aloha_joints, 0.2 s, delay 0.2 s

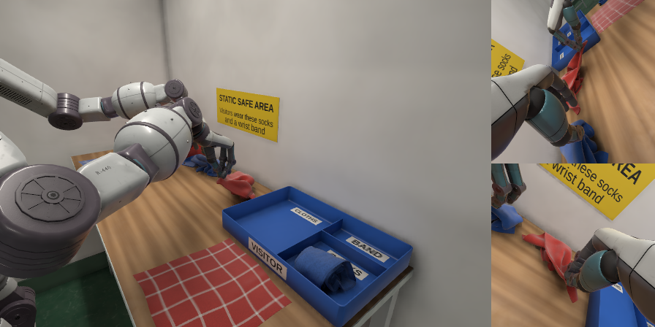R joints 42 38 -48 104 23 -69 45, 709 -158 123, 9 0 -100, 99 8 9, 0, tips 22 55 153, 32 64 155, 7 56 152. L joints 50 26 -38 80 68 -72 -54, 756 94 137, 17 0 -99, -19 98 -3, 41, tips 21 -27 153, 30 -88 155, 6 -88 155. Torso joints 570. Base. Camera 298 -887 477, 54 76 -36, 82 -57 1
[0.868, 0.451, -0.663, 1.398, 1.192, -1.256, -0.948, 0.34, 0.021, -0.027, 0.153, 0.030, -0.088, 0.155, 0.006, -0.088, 0.155, 0.742, 0.668, -0.836, 1.810, 0.397, -1.199, 0.782, 0.00, 0.022, 0.055, 0.153, 0.032, 0.064, 0.155, 0.007, 0.056, 0.152, 0.570, 0.000, 0.000, 0.000]

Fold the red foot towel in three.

[0.868, 0.451, -0.663, 1.398, 1.191, -1.256, -0.947, 0.34, 0.021, -0.028, 0.153, 0.030, -0.088, 0.155, 0.006, -0.089, 0.154, 0.718, 0.768, -0.815, 1.958, 0.489, -1.153, 0.700, 0.00, 0.026, 0.086, 0.138, 0.028, 0.042, 0.145, 0.007, 0.050, 0.148, 0.570, 0.000, 0.000, 0.000]
